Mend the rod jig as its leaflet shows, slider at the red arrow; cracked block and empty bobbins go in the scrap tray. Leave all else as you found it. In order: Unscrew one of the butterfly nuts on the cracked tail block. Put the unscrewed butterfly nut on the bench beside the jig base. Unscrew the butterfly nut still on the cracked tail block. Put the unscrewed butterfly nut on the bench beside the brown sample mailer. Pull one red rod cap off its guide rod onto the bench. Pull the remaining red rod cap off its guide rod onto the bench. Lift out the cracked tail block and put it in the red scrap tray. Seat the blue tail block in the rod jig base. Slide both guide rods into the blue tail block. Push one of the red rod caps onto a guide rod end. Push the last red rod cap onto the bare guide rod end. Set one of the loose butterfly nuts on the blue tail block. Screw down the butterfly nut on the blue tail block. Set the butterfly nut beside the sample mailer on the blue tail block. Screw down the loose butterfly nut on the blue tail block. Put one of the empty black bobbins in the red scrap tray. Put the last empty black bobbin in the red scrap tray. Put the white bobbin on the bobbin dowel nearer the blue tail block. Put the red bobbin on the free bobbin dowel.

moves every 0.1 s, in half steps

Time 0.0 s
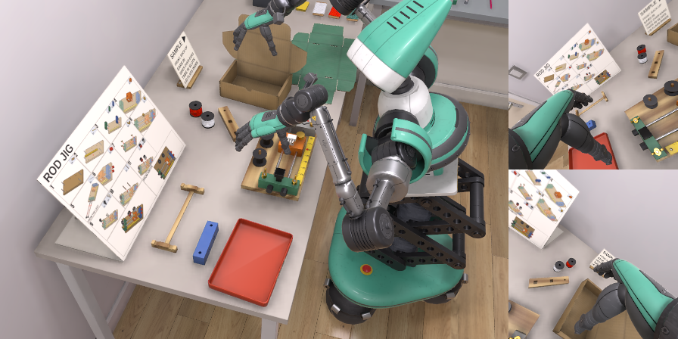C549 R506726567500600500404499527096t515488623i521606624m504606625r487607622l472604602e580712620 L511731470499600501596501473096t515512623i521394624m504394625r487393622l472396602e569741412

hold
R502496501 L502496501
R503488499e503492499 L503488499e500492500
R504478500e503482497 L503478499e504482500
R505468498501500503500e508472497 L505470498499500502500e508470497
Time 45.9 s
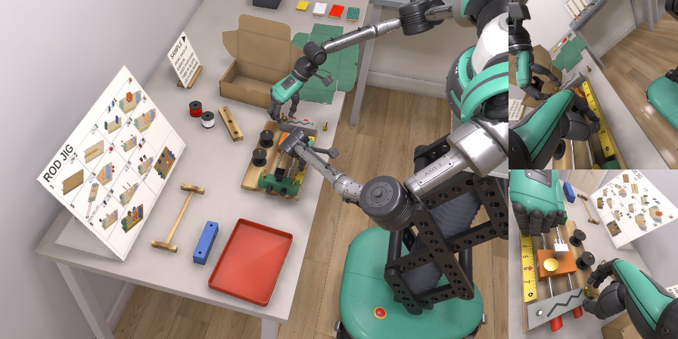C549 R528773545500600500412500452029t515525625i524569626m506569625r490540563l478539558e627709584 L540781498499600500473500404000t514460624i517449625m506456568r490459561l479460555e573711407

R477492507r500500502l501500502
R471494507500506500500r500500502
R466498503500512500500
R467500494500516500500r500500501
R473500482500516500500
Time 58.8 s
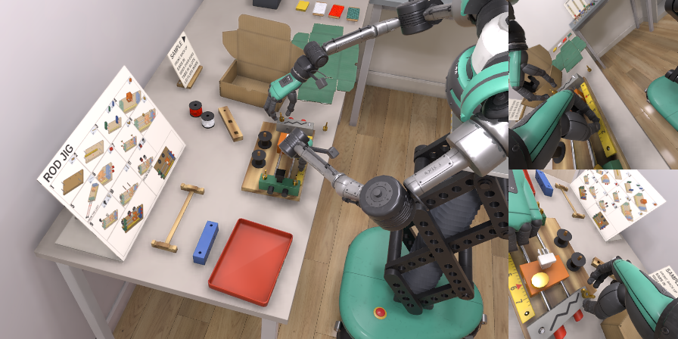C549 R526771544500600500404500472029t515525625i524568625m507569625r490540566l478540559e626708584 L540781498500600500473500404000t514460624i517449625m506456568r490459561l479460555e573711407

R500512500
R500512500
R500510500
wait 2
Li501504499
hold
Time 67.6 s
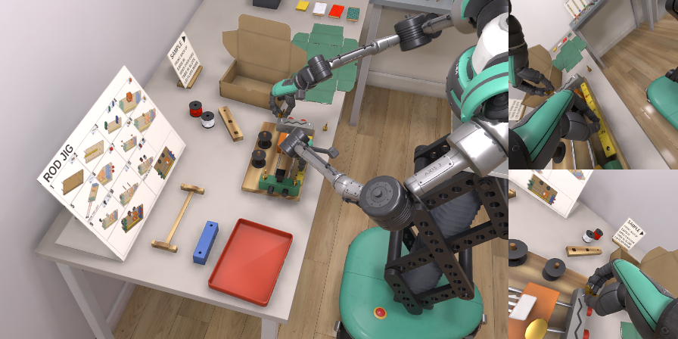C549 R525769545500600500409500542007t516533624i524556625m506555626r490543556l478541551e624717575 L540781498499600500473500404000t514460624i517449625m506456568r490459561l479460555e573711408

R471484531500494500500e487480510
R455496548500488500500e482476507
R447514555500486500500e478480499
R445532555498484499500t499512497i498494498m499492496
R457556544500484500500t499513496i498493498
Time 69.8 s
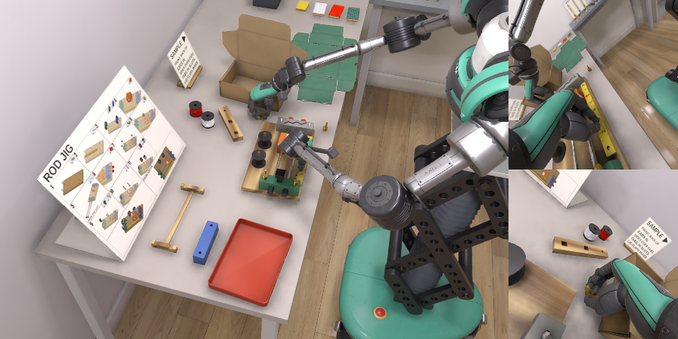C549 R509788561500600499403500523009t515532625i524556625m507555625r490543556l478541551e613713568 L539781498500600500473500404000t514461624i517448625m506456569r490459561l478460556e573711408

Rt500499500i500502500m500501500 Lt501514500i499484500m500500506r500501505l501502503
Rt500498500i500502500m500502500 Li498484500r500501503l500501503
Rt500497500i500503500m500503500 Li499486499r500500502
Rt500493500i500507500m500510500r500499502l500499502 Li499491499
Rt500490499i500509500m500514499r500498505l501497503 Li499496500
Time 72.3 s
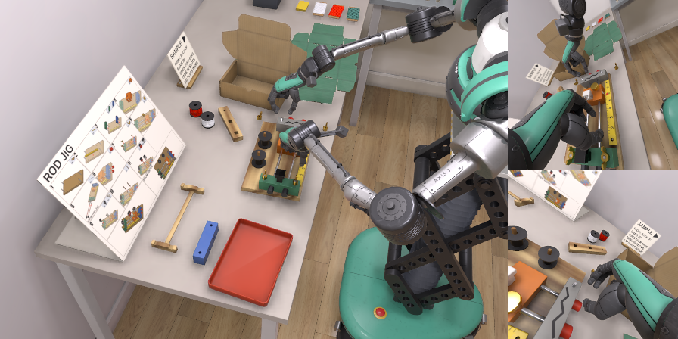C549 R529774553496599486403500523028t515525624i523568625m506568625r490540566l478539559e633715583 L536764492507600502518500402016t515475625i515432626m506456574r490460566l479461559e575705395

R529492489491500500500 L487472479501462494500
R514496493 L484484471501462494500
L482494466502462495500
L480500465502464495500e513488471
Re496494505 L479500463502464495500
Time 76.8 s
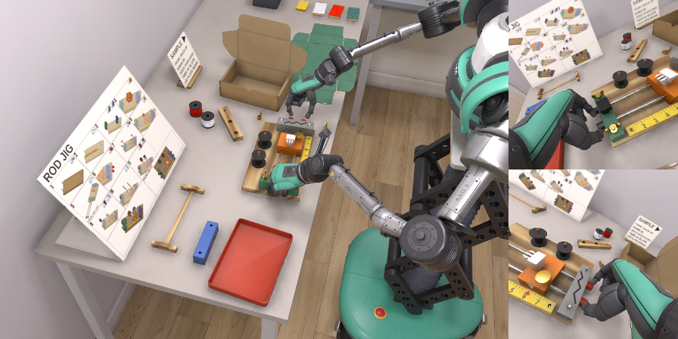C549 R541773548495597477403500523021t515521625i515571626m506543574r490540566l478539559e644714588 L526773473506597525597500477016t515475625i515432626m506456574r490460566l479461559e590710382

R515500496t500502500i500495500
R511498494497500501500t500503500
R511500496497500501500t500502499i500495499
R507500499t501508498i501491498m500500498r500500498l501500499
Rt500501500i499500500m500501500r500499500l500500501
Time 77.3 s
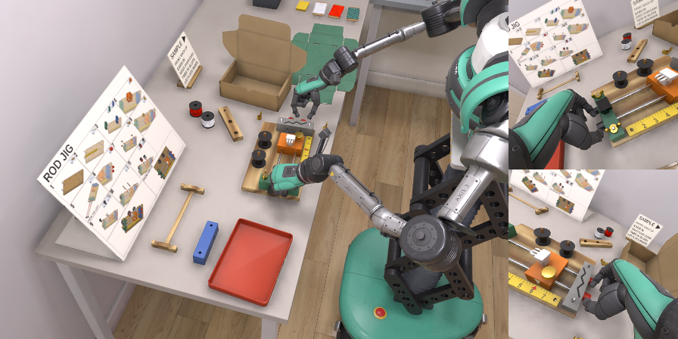C549 R543773547494597475403500523010t515528623i516563624m506543573r490540565l479539559e647713589 L526773473506597525597500477016t515475625i515432626m506456574r490460566l479461559e590710382

Ri499503501
Rm500500501r500500501
R500502500 L500502500t500498500i500502500
R501518498 L500510500t500495499i500505499m500500498r500500499l500500499
R501534498 L500522500t500499500i500501500m499500500r500500501l500500501
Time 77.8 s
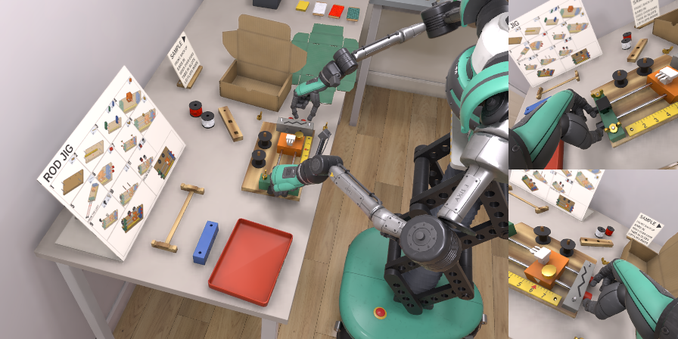C549 R543775547494597475403500523015t515526624i515568626m506543574r490540566l478539560e647714589 L525774473506597526597500477013t515473624i515434625m507456574r490460566l479461559e590710382

R501536498 L502526501r500500501l500500501
R501528498 L500526500t500501500m500500501
R501516498 L500522500
L501518498
hold
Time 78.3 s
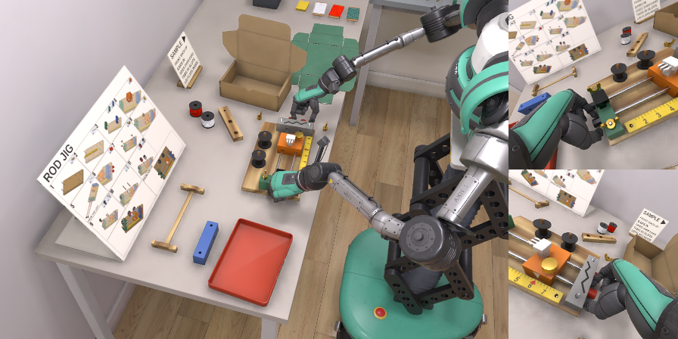C549 R543781546494597475403500523015t515526624i515568626m506543574r490540566l478539560e647716587 L526781473506597525597500477013t515472624i515433626m506456574r490460566l479461560e591713384

L500502500
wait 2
Rt500504500i500496500 Lt500498500i500504500
R499498502t500506500i500494500 Lt500496500i500506500
Ri500493500 Li500506500
Rt500505500i501493500 Lt500496501i501506500
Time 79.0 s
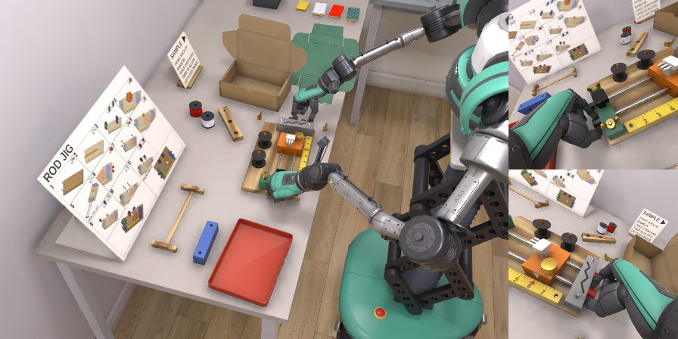C549 R543781547494597475403500523008t515530625i515563626m506543574r490540566l478539560e647716587 L526781473506597525597500477008t515470624i515438626m506456574r490460566l479461560e591713384

Rt500499500i501493500 Lt500501500i500502499
Rt500506498i501493498l501500499 Lt501488496i502515495m500500499r500500498l500500498
Rt502520493i503481492m500500498r500500498l501500498 Lt503475490i505527488m500500497r500500497l501500497
Rt504534486i506471485m500500497r500500497l501500497 Lt504466484i507535482r500500497
Rt504536483i507467482m500500497r500500497 Lm500500497r500500497l501499497
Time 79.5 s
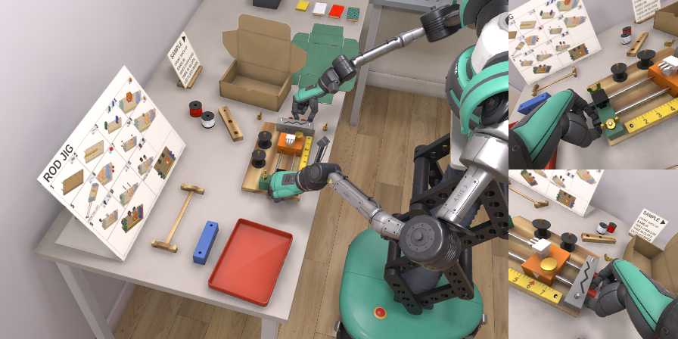C549 R543781547494597475403500523004t515532624i516558625m506543573r490540564l479540558e647716587 L525781473506597525597500477004t516468624i516441625m506456572r490460564l479461557e591713384

Rt504536483i507467482m500500497r500500497l500500497 Lt504466484m500500497r500500497
Rm500500497r500500497 Li507534481m500500497r500500497l500500498
R501498503m500500497r500500497l500500498 Li507535481m500500497r500500497l500500498
Rm500500497r500500497l501501498 L501500498
R501500503 Lm500500497r500499497l500499498
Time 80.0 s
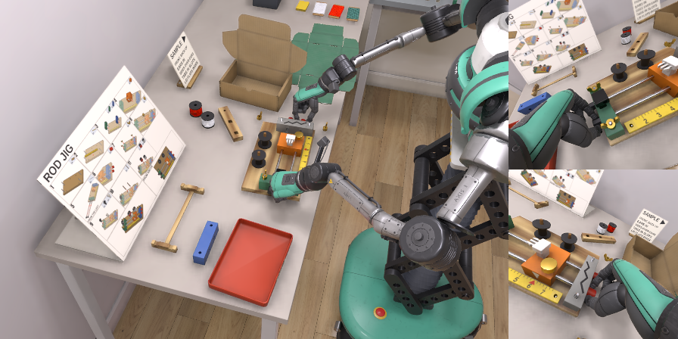C549 R543781547494597475403500523004t516533624i516558625m506544568r490540559l479540554e647716587 L526781473506596526597500477004t516467624i516440625m507456568r490460559l479460554e591713384

R502500505m500500497r500501497l500501498 L500500496
R501500507 L499500493m500500497l500499498
R502500510m500500497l500500498 L499500493t503467485m500500497r499499498
R501498512 L498500490
R503498512m500501498r499501499l500501499 L497500488
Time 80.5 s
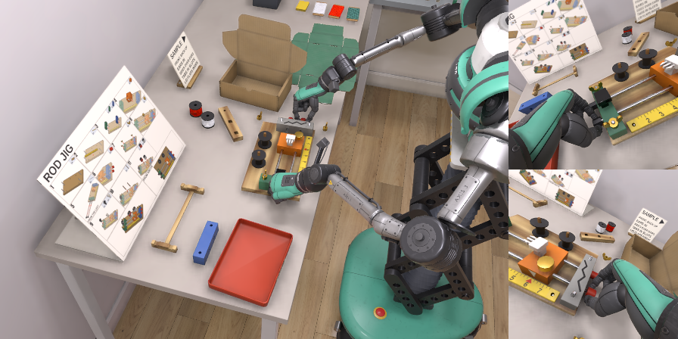C549 R544781549494597475403500523004t515533624i516558625m506544564r490541557l479541552e647716587 L525781471506597525597500478004t516467624i516440625m507456563r490459556l478459552e591712383

R501498507 L500500491m500499499r500498499l500499499
R502500505 L499500493
R501500507m500500499r500502499 L499500493
R503500508 L500500491
R503500508 L500500491
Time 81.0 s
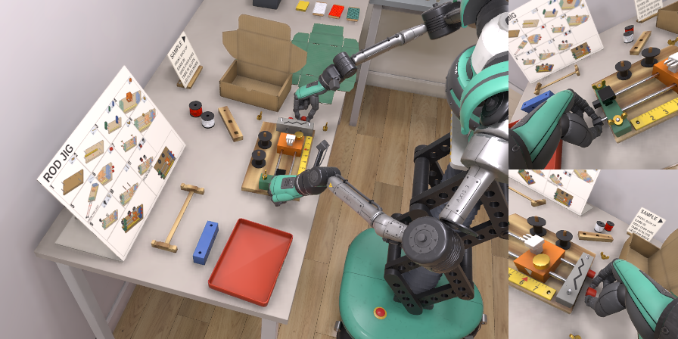C549 R544781550494597475403500523004t515533624i516558625m506545563r490543556l478542551e648715588 L525781469506597525597500478004t516467624i516440625m507455563r490457556l478458551e591711382

R501498507 L499500493
R500498504 L500500496
hold
hold
R503508519t505532486i506469484 L497500488t502470487i506532484
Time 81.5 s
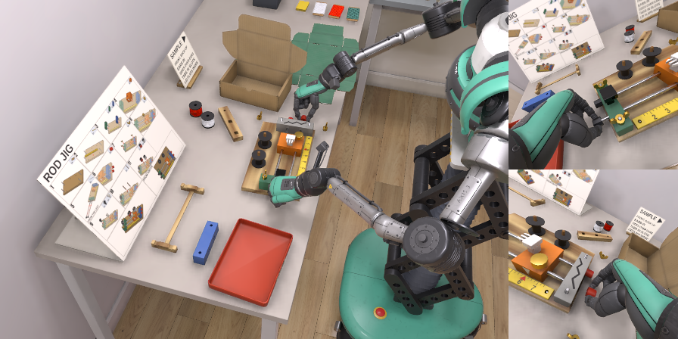C549 R544781551494597475403500523004t515533624i516558625m506545563r490543556l478542551e648714589 L524781468506597526597500478004t516467624i516440625m507455563r490457556l478458551e591711382

R507516538t504527489i505474487 L495500476t502475490i505528487
R508522552t504523491i504477490 L493500471t501478492i504524490
R507524553t503521492i503479491 L493500471t501481493i504522491e498480484
R505524537t503519494i503481492 L494500469t501483494i503520492
R503520514t502517494i503482493 L494500469t499484495i500519493
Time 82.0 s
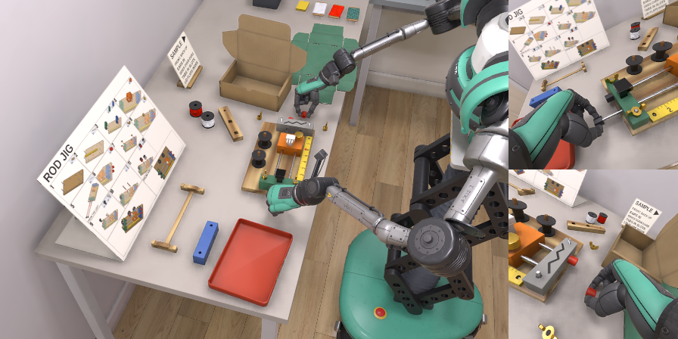C549 R546787563494597475403500523005t515532624i516559626m506545563r490543556l478542551e650712591 L523781460506597525597500478005t518467624i518440626m507455563r490457556l478458551e592707378

R501510503t502517495i503483494 L495498472t497485495i498518493
Rt502516495i502484494 L496498474t500486495
R502502501 L497500486i503517494
Ri503485494 L498500495t501487496
Rt502515495 Li503516494
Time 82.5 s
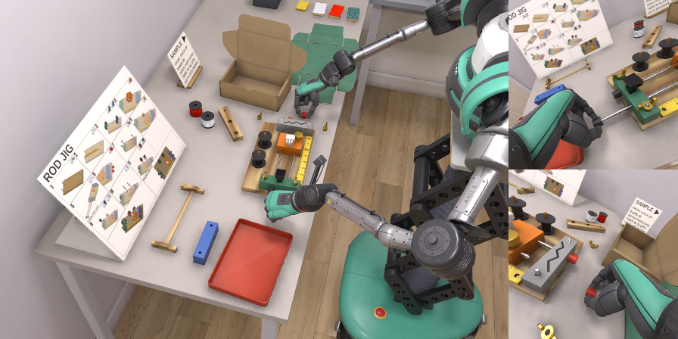C549 R546788563494597475403500523005t515532624i516559626m506545563r490543556l478542551e650712591 L522781456506597525597500478006t516468624i516440626m507455563r490457556l478458551e592704375

hold
Rt501511497i501489496 Lt500490497i502512496
Rt500504499i500496499 Lt500496499i500504499
Rt500499500i500501500 Lt500501500i500499500
Rt500499500i500501500 Lt500501500i500499500
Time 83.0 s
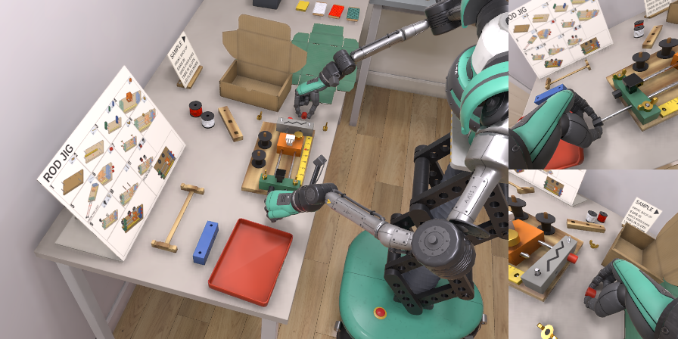C549 R546788563494597475403500523007t515530624i516560626m506545563r490543556l478542551e650712591 L522781456506597525597500478008t516469624i516438626m507455563r490457556l478458551e592704375

Rt500499500i500502500 Lt500502500i500498500
Rt500498500i500503500 Lt500502500i499498500
Rt500494500i499507500m500500502r500499501l500499501 Lt500504500i499497500
Rt500493500i499509500r500499502l500500503 Lt500502500i500496500m500500502r500501501l500501501
Rt500493500i499508500m500499507r500498506l500498505 Lr500501502
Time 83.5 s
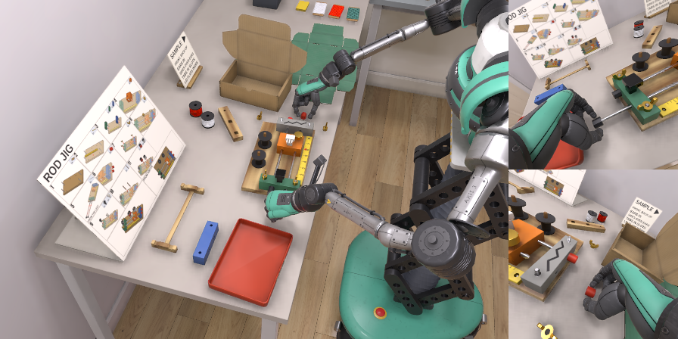C549 R546788563494597475403500523016t515525624i516567625m506545564r490542557l478541553e650712591 L522781456506597525597500477013t515473624i515434626m507455564r490458556l478459551e592704375

Ri499507500m500499504r500499504l500499503 Lm500501507r500502506l501502505
R500498500m500500506r500497504l501498504 L500496500m500503506r500501504l501501504
R498482499t500503500i499500500m500500506r500499505l501499504 L499484502m500501507r500501507l501501506
R493460495t500510499i501492499m500500504r500500503l501500502 L497474507i500501499m499500505
R485438485t501515497i502486497m500500498r500501499l501501498e490478513 L490476533r500501504l500501503
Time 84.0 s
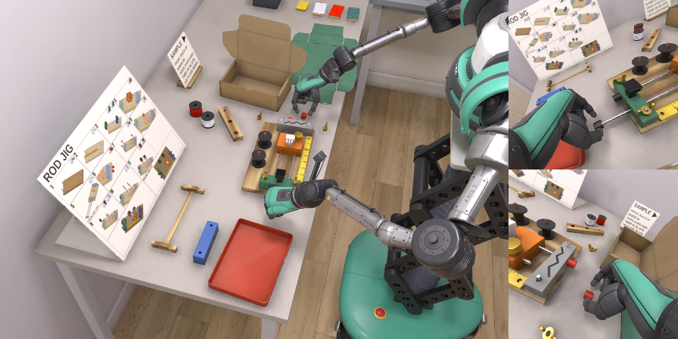C549 R545782562494597475403500523012t515528624i515566625m507544573r490540564l479539558e650711592 L521777457506597525597500478013t515473624i516434625m506457573r490459565l479461558e592703375

R473430471t500500501i500500501m500500501r500500502l500500501e480484506 L481484557
R457452453t499495501i499504501r500500502 L476494570m500500501l500500501
R445484441l500500502 L476502570i499500500
R453514449l500500501 L480512555
R470530465t500499500 L487518534
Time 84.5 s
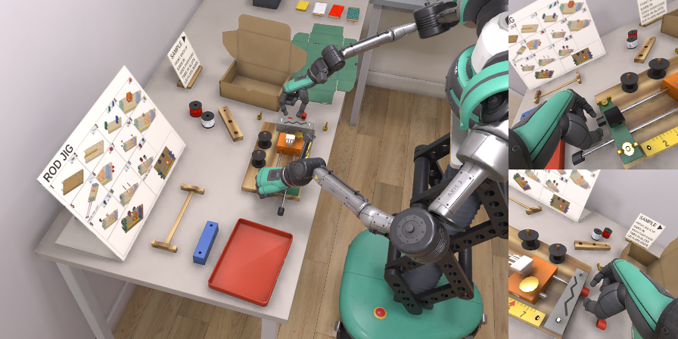C549 R534777550495597475403501523014t515526624i515567625m507544574r490540566l478539560e641714587 L516778474506597525597500477013t515473624i515433625m506457574r490460566l478461559e586711387

R488532484 L495520515499500502500
R498524495 L502518505
R503514499 L503512499
hold
hold
hold
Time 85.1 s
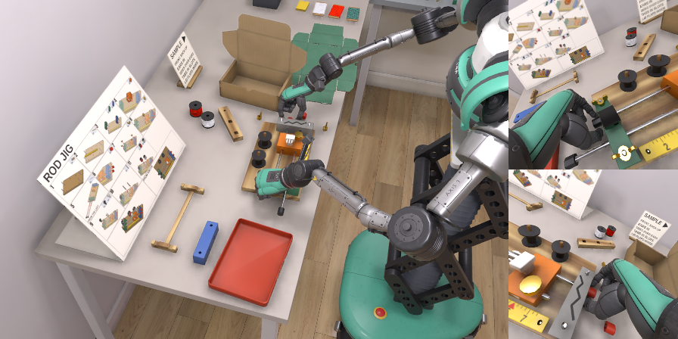C549 R533781549494597475403500523014t515526624i515567625m507544574r490540566l478539560e639716584 L515781475506597525597500477013t515473624i515433625m506457574r490460566l478461559e586713390

Rt500504500i500497500 Lt499496500i500504500
hold
Rt500504500i500497500 Lt500496500i501504500
Rt500504500i500496500 Lt500497500i500504500
Lt500497500i500504500
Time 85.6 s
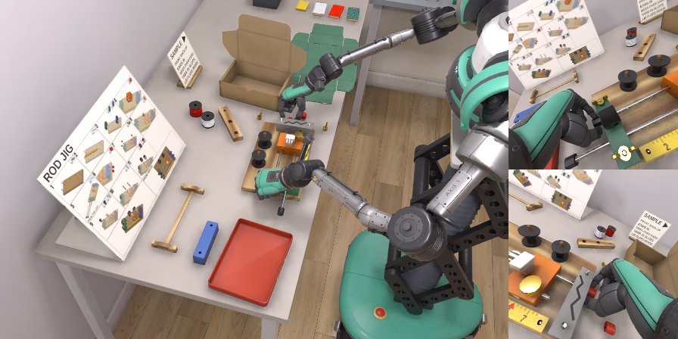C549 R533781549494597475403500523008t515531624i515564625m507544574r490540566l478539560e639716584 L515781475506597525597500477007t515469624i516437625m506457574r490460566l478461559e586713390

Rt500503500i500496500 Lt501495499i501506499
Rt500500499i500499500 Lt502481494i503518493m500500498r500499498l501500498
Rt501513496i502487496m500500499r500500499l501500498 Lt504469486i506529485m500500497r500500497
Rt503526490i505475489m500500497r500500497 Lt504466484i506532483m500500497r500500497l501500497
Rt504534484i506468483l501500497 Lt504465483i506532483m500500497r500500497
Rm500500497r500500497 Lt504466484m500500497r500500497l501500498
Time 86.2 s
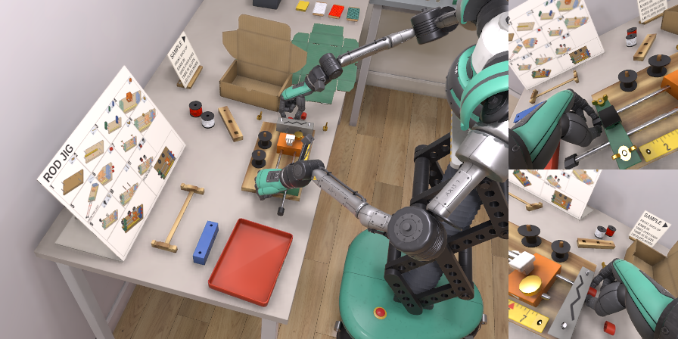C549 R533781549494597475403500523003t515534624i516560625m507544571r490540563l479539558e639716584 L515781475506597525597500477003t515466624i516440625m506457571r490460562l479461556e586713390

R499498502t504533484i506469484m500500497r500500497l501500497 Lm500500497r500500497l501500498
Rm500500497r500500497 Li506533483m500500497r500500497l500500498
Rm500500497r500500497l500500498 L500500500
R501500503m500500497r500500497l500500498 Lm500500497r500499497l500500498
R500500504 L499500497
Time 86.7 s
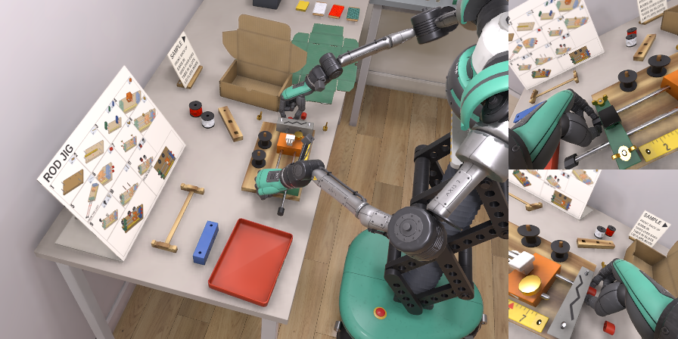C549 R533781549494597475403500523003t516534624i516560625m507544567r491540559l479539554e639716584 L515781475506597525597500477003t515466624i516440625m506456566r490460558l479461553e586713390

R502500505m500500497r500501498l500501498 L498500495m500500497l500499498
R501498507 L499500493
R502500510 L498500490m500499498r499499499l500499499
R501500512m500501498r499501499l500501499 L497500488
R503500514 L496500485
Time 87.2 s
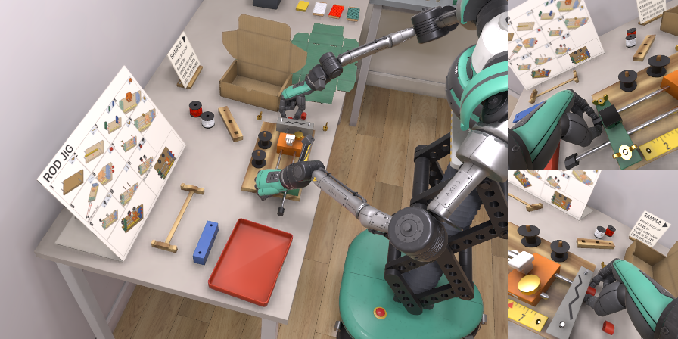C549 R533781549494596474403500523003t517534624i517560625m507544564r490541557l479541552e639716584 L515781475506596526597500477004t516467624i516440625m506455563r490459556l478460551e586713390

R504500517 L495500482r500498499l500499499
R502500510r500502499l500501499 L499500488
R503500508 L500500491
R503498508 L499500493
R501498507 L499500493
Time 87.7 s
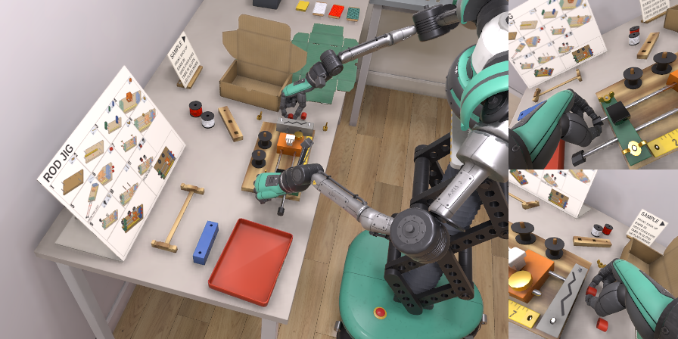C549 R534781553494597475403500523003t514535623i516560625m507545563r490543556l478542551e640715586 L515781471506597525597500477004t515466624i516440625m506455563r490457556l478459551e586712388

R500500504 L499500493
hold
hold
hold
R518500504t505527489i504473488 L497500488t502472488i505528487
R539498511t505522491i503477490 L494500478t502476491i505524490
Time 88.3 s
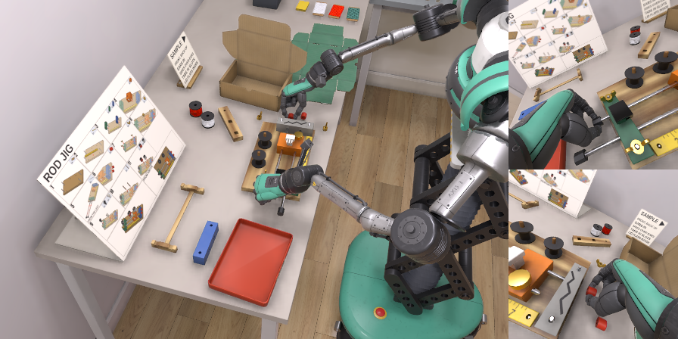C549 R536781554494597475403500523003t514535623i517561625m507545563r490543556l478542551e641715586 L514781470506597525597500477004t515466624i516440625m506455563r490457556l478459551e586711387

R562498518t505519493i503480492 L493500471t501479492i503521491
R578500521t504517494i498481492 L496500470t501481493i503519492
R588506523t507514495 L494500469t501483494i503518493
R586512523t507514496i499484494 L493500471t501484495i503517494
R571522518i502486495 L492500473t501485495i503516494
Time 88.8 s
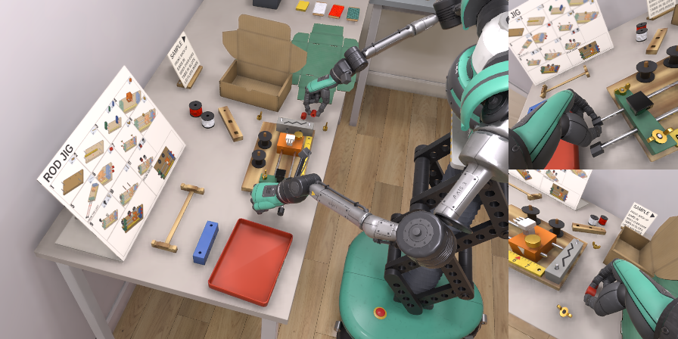C549 R556782559494597475403500523004t518534624i516560625m507545562r490543556l478542551e658708594 L512781462505597525597500477005t515467624i515439625m506455563r490457556l478459551e587708383

R552528512t500514495i502487495 L495500476t501485495i503515495
R530526507t499514496e513490506 L497500486
R514520504t499513496i502487496e501496503 Lt501486495i502514495
R503512503e498502499
R500504500
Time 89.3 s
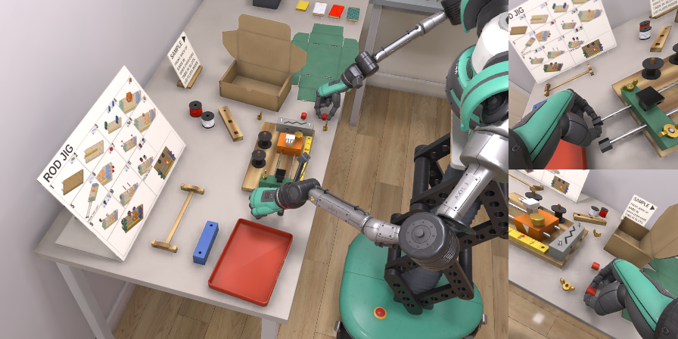C549 R564788561494597475403500523004t518534624i515561625m507545562r490543556l478542551e663706596 L511781459505597525597500477005t515467624i516439625m506455563r490457556l478459551e588707381

Rt500512496 L500498500t500486496
hold
Rt500509497i502490497 Lt500490497i501510497
Rt500503499i500497499 Lt500496499i500503499
Rt500499500i500501500 Lt500501500i500499500
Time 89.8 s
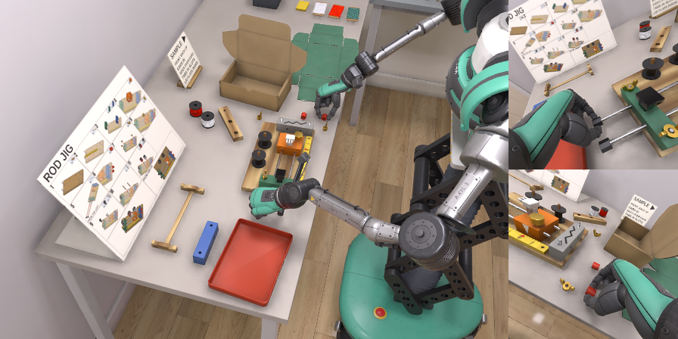C549 R563788561494597475403500523005t517533624i516561625m507545562r490543556l478542551e663706596 L511781459505597525597500477006t515468624i515439625m506455563r490457556l478459551e588707381

Li500499500
Rt500499500i500502500 Lt500502500i500499500
Rt501498500i500503500 Lt500502500i500498500
Rt500494500i500506500m500500502r500499501l500499501 Lt500502500i500498500
Rt499494500i500507500r500499502 Lm500500502r500501501l500501501
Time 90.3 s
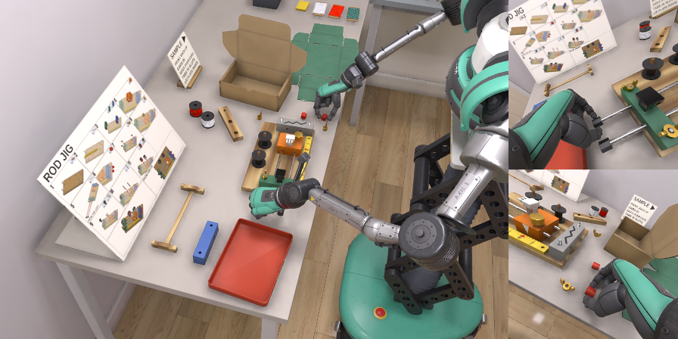C549 R563788561494597475403500523010t518530624i516565625m507545563r490543556l478542551e663706596 L511781459505597525597500477010t514471624i515436625m506455563r490457556l478459551e588707381

Rt498495500i499507500m500498507r500498506l501498505 Lt501502500i500499500r500501502l501503503
Rt498498500i499505500m500498508r500499504l501499503 Li500499500m500501507r500502506l500501504
R500498500m499499507r500497504l501499506 L500496500m500501504r500501504l501501503
R498480499500498500500m499501505r500498503 L500480500m500502505r500503504l501500506
R496462498500494500500i500499500m500500502r500499503l500499504 L501462503500504500500m500501504r500501505e492478488
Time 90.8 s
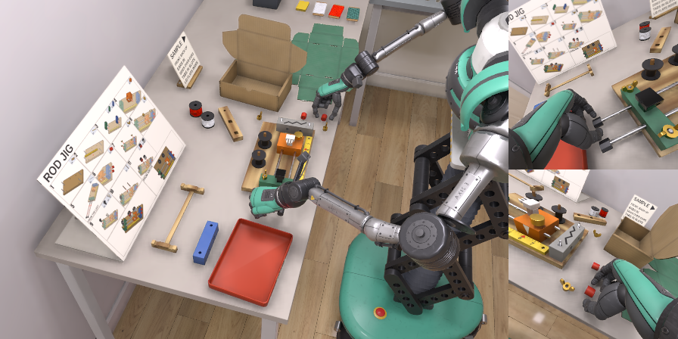C549 R563786561494597475403500523018t515525624i515572625m506543572r490539563l479540558e663705596 L511779459505597525597500477012t515472624i515434625m506457569r490459561l479461556e588706381

R493456495504484502500i500497500m500501502 L505454513497516501500
R489462491507472503500r500501501 L507456523495528502500r500499503
R485466489507464503500r500501501 L510460533495534502500m500499502
R483470488507464503500r500501501 L510464533495536502500
R483472488507464503500i500499500r500501502 L510468533495538502500
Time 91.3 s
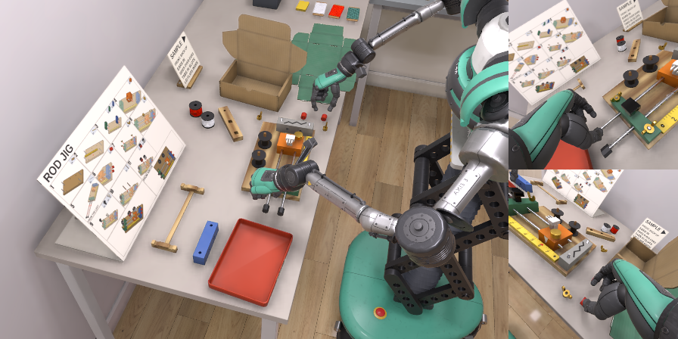C549 R560776559497598480400497498017t515525624i515570625m506544574r490540565l478539559e659699600 L514768465509598519589501454012t515472624i515434625m507457573r490460566l479461559e584701380

R483472488507464503500r500500501 L510468533495538502500m500499501
R485472489507462503500 L512468533497538503500
R486474487507462503500 L513472536497536503500
R484474486507464503500 L514482539497536503500
R482476486507464503500 L515494541497538503500
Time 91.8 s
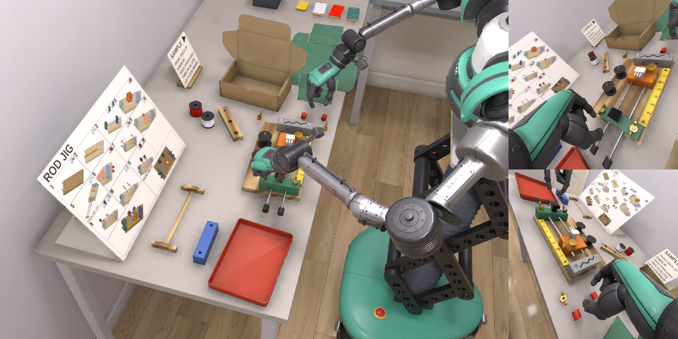C549 R556769556500599487407495464017t515525624i515570625m506544574r490540566l478539559e653696601 L517761474511599511568500427012t515472624i515434625m507456574r490460566l479461559e579699384

R479486482507462505500 L516498544496538505500
R476494481506462507500 L515498546496536505500
R474498480506464507500 L516500544498536505500
R474500480506464507500 L516500544498536505500
R476500481505464509500 L515504541498536505500
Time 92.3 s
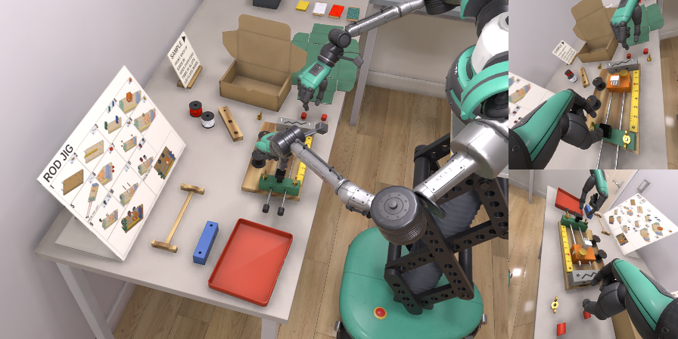C549 R550768551498600493425494434017t515525624i515570625m506544574r490540566l478539559e644700598 L521761486509599504539500408013t515472624i515434625m507456574r490460566l479461559e574701393

R476500481503464508500 L515512540499536506500
R476500481503464508500 L514520537499536506500
R474498480503462508500 L513526534499538506500
R474500480502462510500 L512528532499538506500
R476500481500464509500 L512530532501536507500e490508542
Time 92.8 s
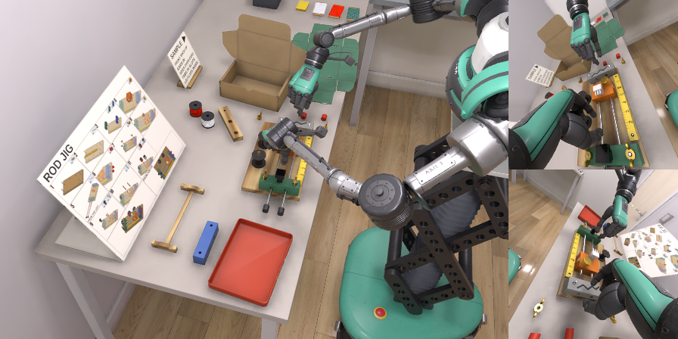C549 R543768546492600494452491413017t515525624i515570625m506544574r490540566l478539559e634704592 L525767495504600500504500400013t515472624i515434625m507456574r490460566l479461559e570705405

R478498481500466509500 L512530532502534505500
R478498481500468509500 L511526529500532504500
R482500486501474507500 L510520522500526504500
R489500491501482503500 L506514516500518504500
hold
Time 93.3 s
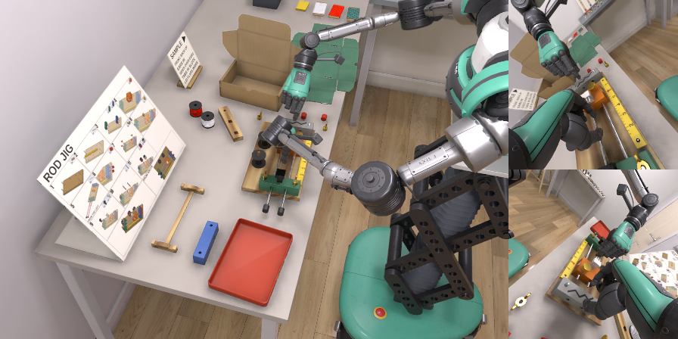C549 R537768542488599492477489403017t515525624i515570625m506544574r490540566l478539559e625706586 L527773502500600500478500402013t515472624i515434625m507456574r490460566l479461559e569707415

L502502501500502500500
hold
hold
hold
Rt499496501i500505501m500500504r500500501
Rt499485502i500514502m499502520r500498512l501499504
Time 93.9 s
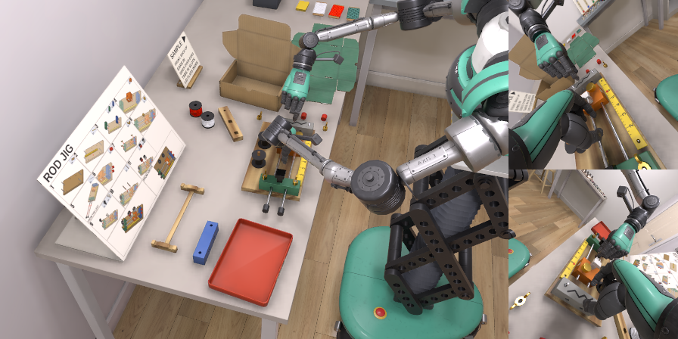C549 R537767542488599492478490403018t515524625i515571625m506544575r490540566l478539559e625706585 L528774503500600500477500403013t515472624i515434625m507456574r490460566l479461559e569707415

Rt500473501i503527501m498523542r498512540l501501526
Rt500469498i505528498m497555544r496542553l497524546
Rt501477496m499552528r496567539l492559538
Rt500488497i503510497m500539508r499550515l492562516
Ri502504499m501517500r501527500l496537498
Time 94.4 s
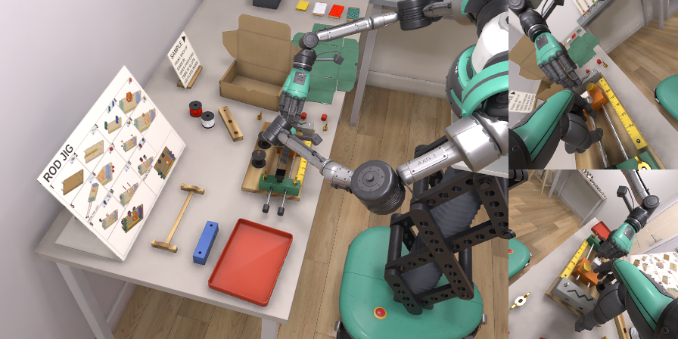C549 R537768542488599492478490403096t515489623i520604624m504598626r486597623l472589608e625706585 L528774503500600500477500403013t515472624i515434625m507456574r490460566l479461559e569707415

Rr501510498l500513496
Rm500503500l501504498
Rt500505501i500497501m500499500r500500499
R500500500t500512501i500489501m500493500r500492500l500497501
R500502500t500516501i500485501m500488500r500487500l500494503
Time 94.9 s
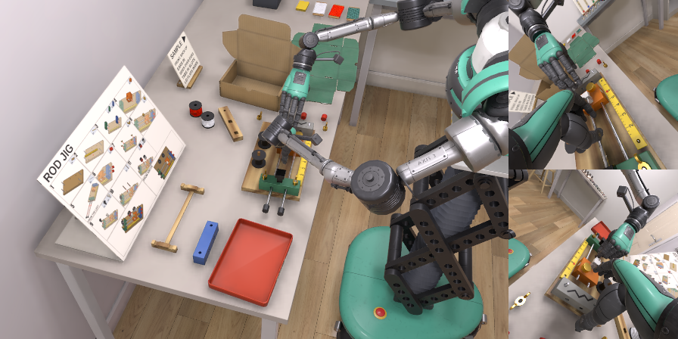C549 R537768542488599492478490403094t515493624i521601625m504604625r487603621l473600605e625706585 L528774502500600500477500403013t515472624i515434625m507456574r490460566l479461559e569707415

R500504500t500514500i500488500m500488500r500487500l500490504
R500504500t500513500i500489500m500488500r500487500l500488503
R500504500t500513500i500488500m500488500r500487500l500490502
Rt500506500i500488500m500488500r500487500l500494500
R500502500t500504500i500495500m500489500r500495500l500496500
